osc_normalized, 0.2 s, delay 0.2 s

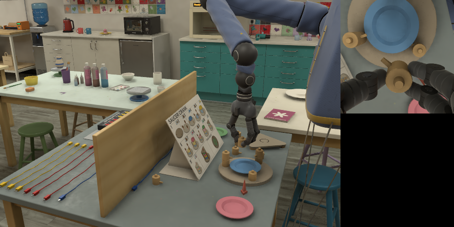R 411 137 192, 1 -1 -100, -89 45 -1, 23, tips 0 -24 176, 15 23 178, -15 20 178. Base. Camera 228 1478 786, 33 -88 -34, -94 -34 -2

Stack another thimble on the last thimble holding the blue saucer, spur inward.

[-0.065, 0.034, -0.121, -0.008, -0.001, 0.032, 0.90, 0.000, 0.000, 0.000, 0.000, 0.000, 0.000, 0.000, 0.000, 0.000, 0.000, 0.000, 0.000]
